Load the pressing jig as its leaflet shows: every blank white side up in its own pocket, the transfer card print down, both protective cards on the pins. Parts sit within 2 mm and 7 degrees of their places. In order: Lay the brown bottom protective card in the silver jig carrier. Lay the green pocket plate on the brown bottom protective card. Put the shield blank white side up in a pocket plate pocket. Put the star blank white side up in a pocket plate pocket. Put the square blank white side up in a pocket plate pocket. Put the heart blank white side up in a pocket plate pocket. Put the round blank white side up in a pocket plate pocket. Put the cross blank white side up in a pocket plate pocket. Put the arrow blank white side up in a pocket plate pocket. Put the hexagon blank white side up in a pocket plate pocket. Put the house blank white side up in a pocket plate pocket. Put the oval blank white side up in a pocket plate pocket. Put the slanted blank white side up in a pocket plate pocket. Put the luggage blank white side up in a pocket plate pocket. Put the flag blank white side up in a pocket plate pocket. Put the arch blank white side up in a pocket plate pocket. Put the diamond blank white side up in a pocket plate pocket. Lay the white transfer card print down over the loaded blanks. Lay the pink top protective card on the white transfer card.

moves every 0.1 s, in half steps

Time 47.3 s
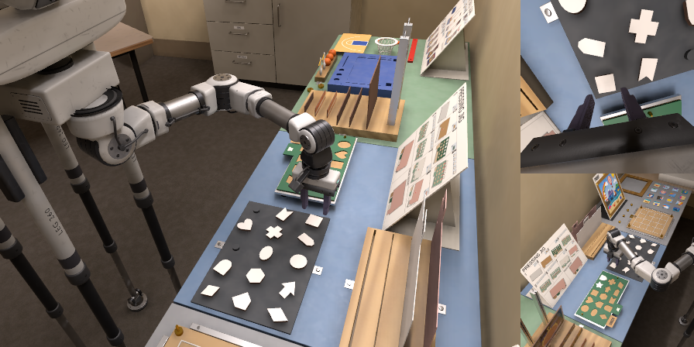C539 R522688437500600500413500549048e464630506

R492536481
R498522498e498516500
Re498512500
hold
hold
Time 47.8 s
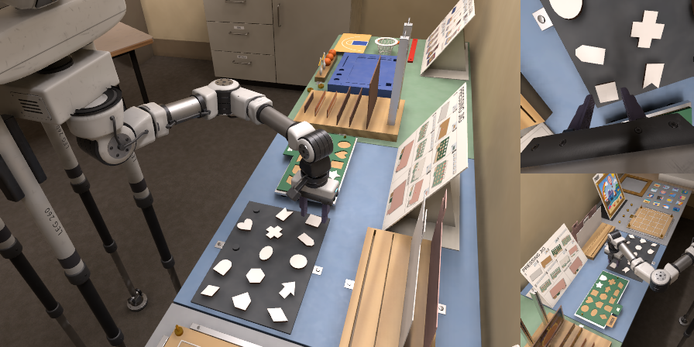C539 R522692436500600500413500550048e464634505

R500510500
R500518500
R500518500
R500512500
R500506500
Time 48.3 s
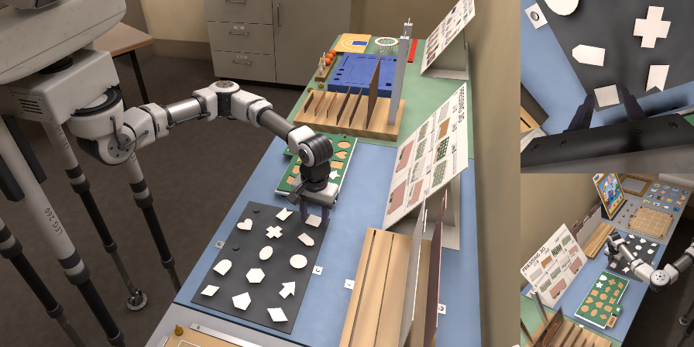C539 R522695436500600500413500550048e464635505

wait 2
R500500500500500500460
R500500500500500500460
R500500500500500500460
hold
R500500500500500500460
R500500500500500500490
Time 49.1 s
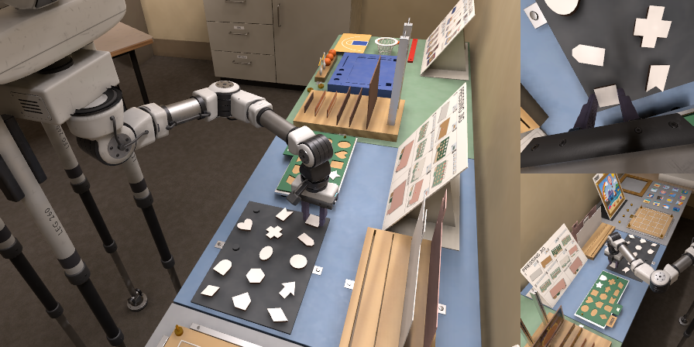C539 R522695436500600500413500550036e464635505

R500500500500500500490
R500500500500500500490
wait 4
R500484500
R502466504
R508446521
R518438544500496500500
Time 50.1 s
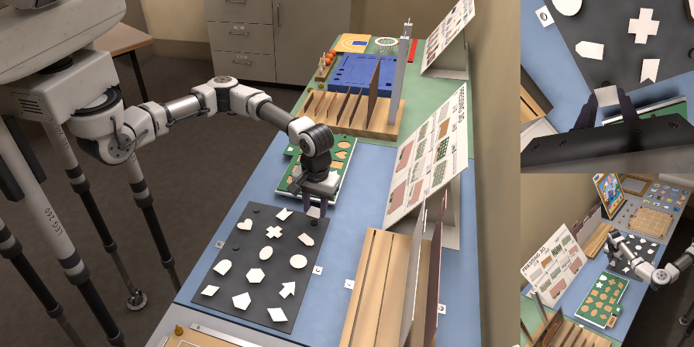C539 R523687439500600500413500549036e464632506

R535454581500492500500
R548480613500492500500
R555496629500490500500e472498526
R555498629500490500500e478504518
R555498629500490500500
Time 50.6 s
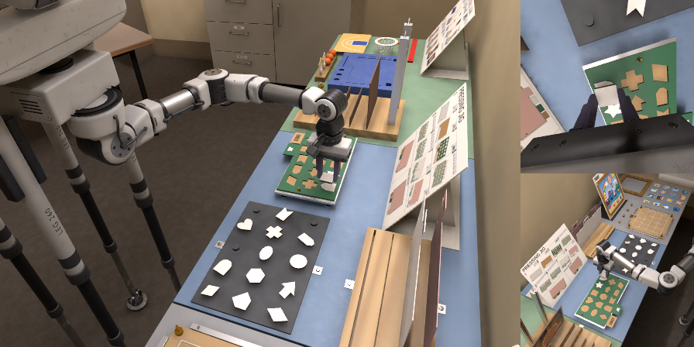C539 R536683469499600499409499542036e458628512

R553500627502490500500
R548512613502492498500
R538524590502494498500
R522534552
R508536519
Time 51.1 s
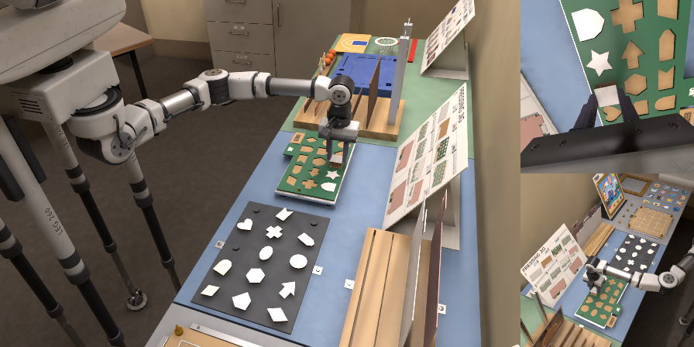C539 R545688492499600500407499537036e458629512

R502524502
hold
hold
R500504498500498500500
R500506498
R500508500
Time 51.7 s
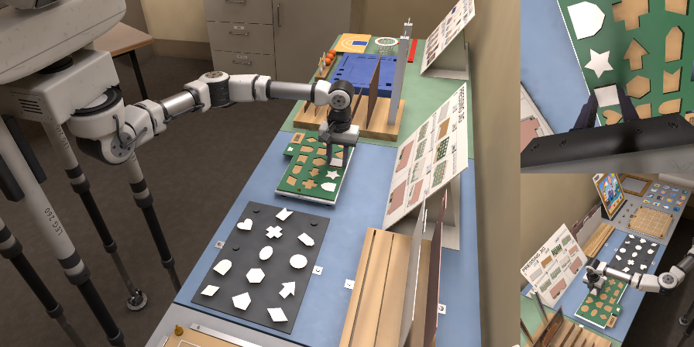C539 R545690492500600500407500536036e458630512

R500508500
hold
hold
hold
R500500500500500500510
R500500500500500500505
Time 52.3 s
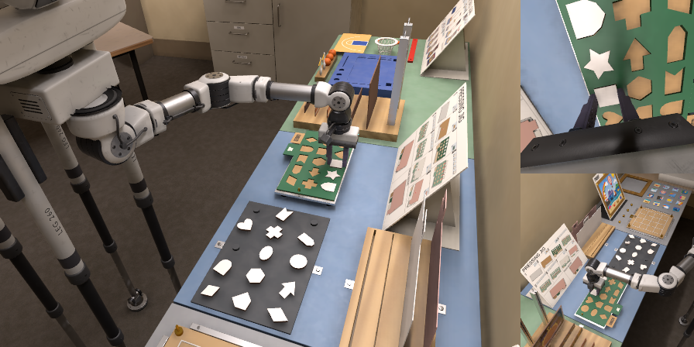C539 R545691492500600500407500536036e458631512

hold
hold
hold
hold
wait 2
R498484498
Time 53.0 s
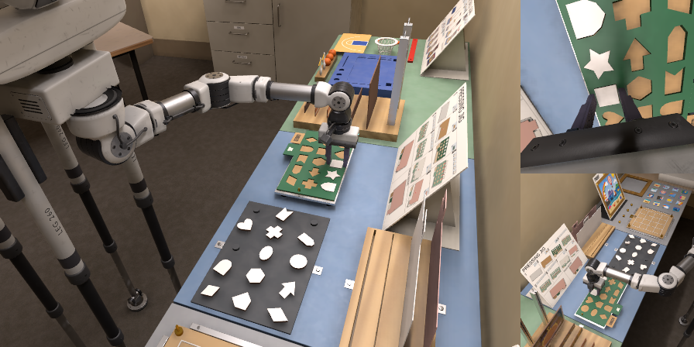C539 R545691492500600500407500536041e458631512

R495468494500494500500
R470460475500476500500
R440464451500456500503
R416478432500440500500
R404492423500432500505e451514532
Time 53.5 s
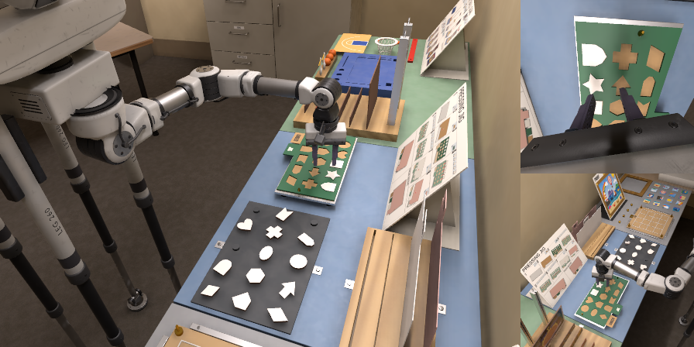C539 R532683481500600501400500502046e451628517

R398500421498428502500
R397502419498426502500
R397502417500426502500
R397502417500426502503
R397502417498426502500
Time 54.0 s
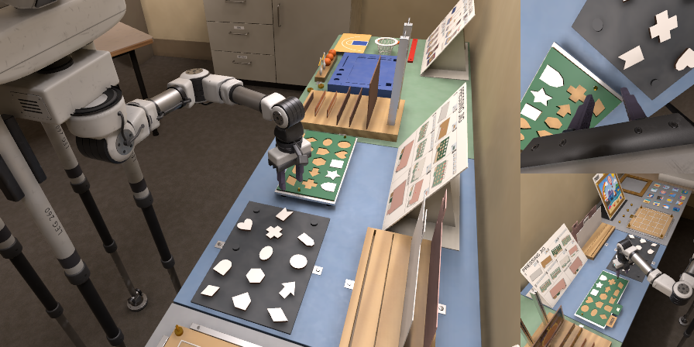C539 R505683460500600501420501440049e442631522

R395502417498426502500
R395502417498426502500e500520498
R399504419500428502503e513522491
R410516428500436502500e517526487
R425532439500446502500
